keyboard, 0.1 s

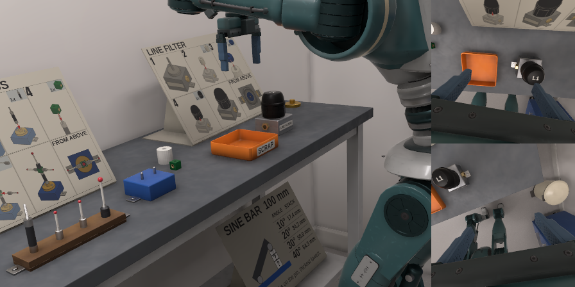R 345 143 1486, 0 100 0, 73 0 68, 110. L 50 215 1395, 0 100 0, 73 0 69, 110. Base. Camera 428, -2 30 95, 100 8 0

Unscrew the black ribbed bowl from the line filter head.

R> a1 e1 L> a1 s1
